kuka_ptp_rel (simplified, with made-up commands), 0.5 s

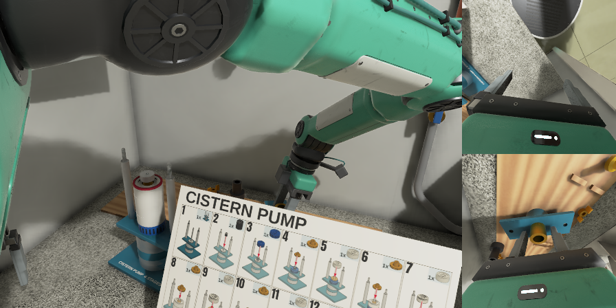R joints 32 71 -67 71 107 -52 -93, 466 -589 852, 7 31 -95, -98 21 0, 49. L joints 13 10 -54 116 18 -115 61, 347 3 942, 0 0 -100, 0 100 0, 110. Torso joints 836. Base. Camera -203 -198 1402, 83 -32 -46, -36 -93 0

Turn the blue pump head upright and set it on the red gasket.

R: PTP_REL {A1 5.99, A2 -0.29, A3 -6.03, A4 9.43, A5 -29.47, A6 -4.47, A7 23.80}
